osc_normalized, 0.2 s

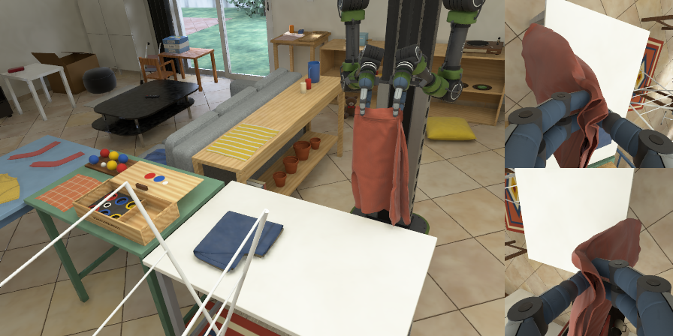R 516 -11 1240, 44 8 -90, -89 -14 -44, 0, tips 0 -5 145, 12 10 148, -12 11 148. L 517 111 1253, 50 4 -87, 86 8 50, 0, tips 0 8 145, 12 -8 147, -12 -6 148. Base. Camera 1857 409 1852, -69 -50 -52, -54 84 -9

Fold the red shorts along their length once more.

[0.000, 0.000, 0.000, 0.000, 0.000, 0.000, 1.00, 0.000, 0.000, 0.000, 0.000, 0.000, 0.000, 0.000, 0.000, 0.000, 0.000, 0.000, 0.000, 0.000, 0.000, 0.000, 1.00, 0.000, 0.000, 0.000, 0.000, 0.000, 0.000, 0.000, 0.000, 0.000, 0.000, 0.000, 0.000]
